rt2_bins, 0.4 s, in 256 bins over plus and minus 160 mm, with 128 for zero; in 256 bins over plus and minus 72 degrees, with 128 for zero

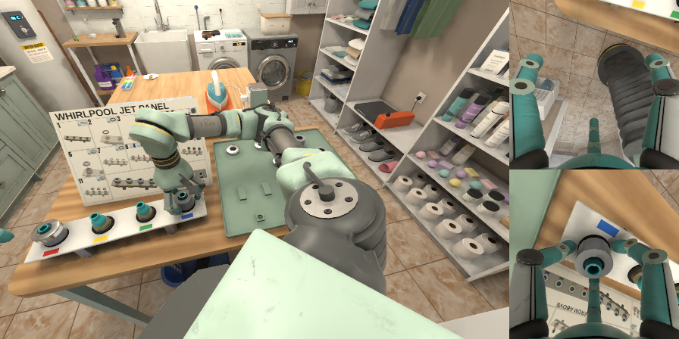R 420 -263 88, 0 0 -100, 65 76 0, 57, tips 0 -37 146, 32 18 147, -31 18 146. L 483 88 261, 0 0 -100, 0 -100 0, 142, tips 0 82 147, 71 -41 147, -71 -41 147. Base. Head -59 45. Camera 68 -71 558, 36 -61 -71, -86 -51 0

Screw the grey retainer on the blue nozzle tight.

0 128 128 128 127 128 181 151 128 128 128 127 128 128 127 128 128 128 128 128 128 128 128 0 128 128 128 128 128 128 128 128 128 128 128 128 128 128
